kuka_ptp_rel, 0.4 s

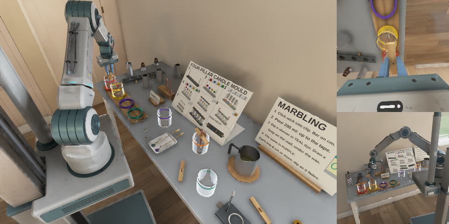R joints -65 47 6 81 3 40 -32, 266 619 201, -3 24 -97, -99 -17 -1, 17. Torso joints 603. Base. Camera 136 -510 784, 32 69 -65, 90 -44 -2

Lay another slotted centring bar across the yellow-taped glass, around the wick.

PTP_REL {A1 1.81, A2 2.09, A3 0.64, A4 -1.81, A5 0.14, A6 0.23, A7 -1.65}
GRIP(11.4)
